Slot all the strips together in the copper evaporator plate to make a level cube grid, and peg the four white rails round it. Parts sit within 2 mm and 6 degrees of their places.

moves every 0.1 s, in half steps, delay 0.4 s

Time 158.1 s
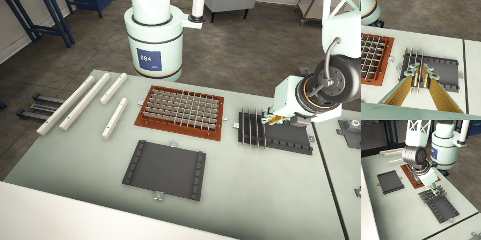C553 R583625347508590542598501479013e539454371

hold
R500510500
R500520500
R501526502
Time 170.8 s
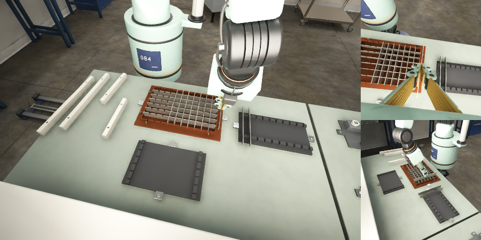C553 R538619360512591541597498477001e510437375

R391504533
R398506530
R413512526
R441520519
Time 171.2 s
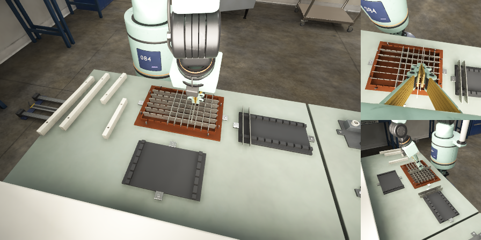C553 R515619368512591541597498477001e495433374

R469522509
R488518504
R497510500
R500506500
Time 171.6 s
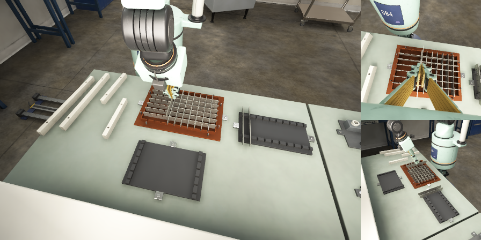C553 R496620374512590541597498477001e481431374

R500504500
R500504500
hold
R500502500
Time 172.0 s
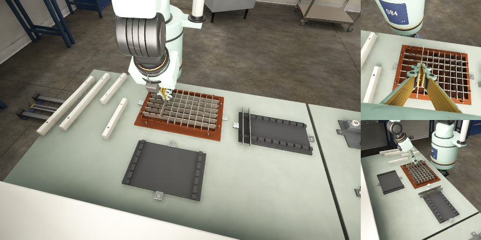C553 R490624376510590542598500478001e479434371

hold
hold
hold
hold
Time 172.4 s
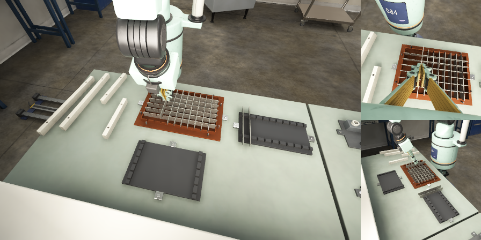C553 R490625375509591541598500478001e479434370

R500502500
R500506500500498500500
R500508500
R500510500
R500510500
R499512498
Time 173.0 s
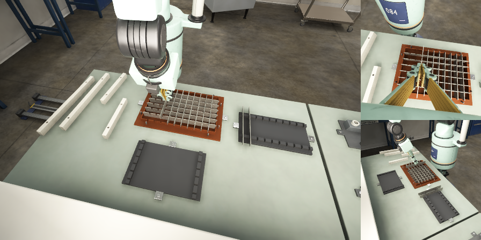C553 R490625376509591541598500478001e479435370

R499512498
R500512500
R500510500
R500510500
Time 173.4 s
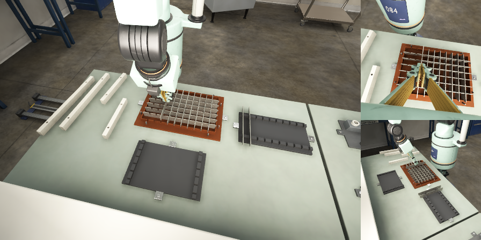C553 R490627376509590542598500479001e480436368

R500510500
R500510500
R500510500
R500508500
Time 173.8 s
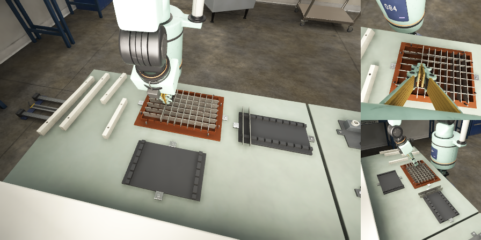C553 R490630375509590542598500479001e480438366

R500506500
hold
hold
R500500500500500500510
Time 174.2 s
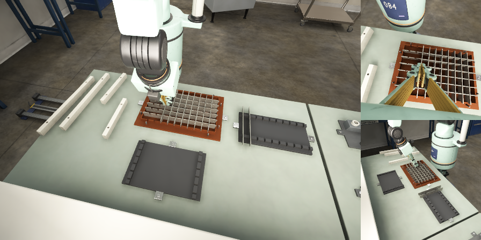C553 R490632375509590542598500479001e480440364

R500500500500500500507
hold
hold
hold
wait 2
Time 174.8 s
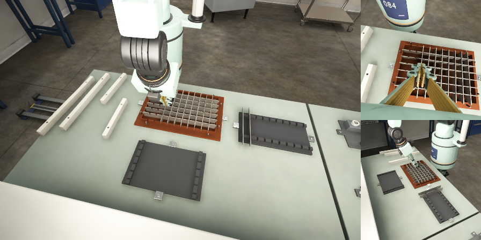C553 R490633375509590542598500479001e480441364

R500480500
R506462498
R531452491
R559458481
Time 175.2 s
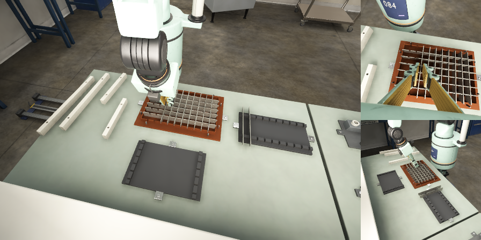C553 R490633375509590542598500479013e480441364

R584472474
R597488471
R605498468
R605500468
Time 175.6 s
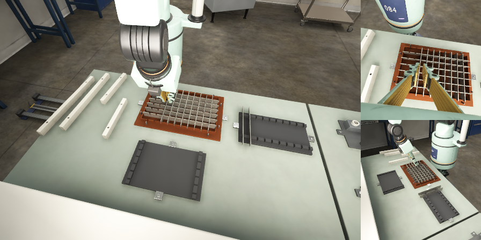C553 R492626375509591541598500479013e481435369

R603500466
R603502466
R603502466
R605502468
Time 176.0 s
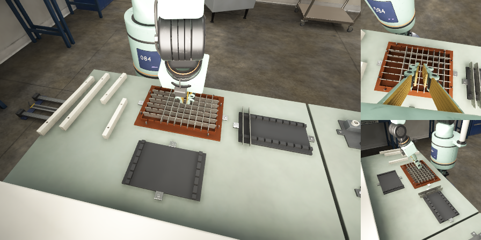C553 R508622370508591541598501479013e496435372

R605502468
R605500468
R605502468
R602504467
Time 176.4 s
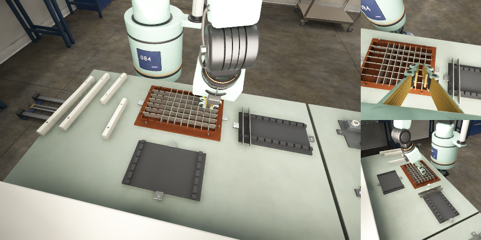C553 R532622362507591542598502480013e509438372

R593508469
R578512476
R552518484
R527520492
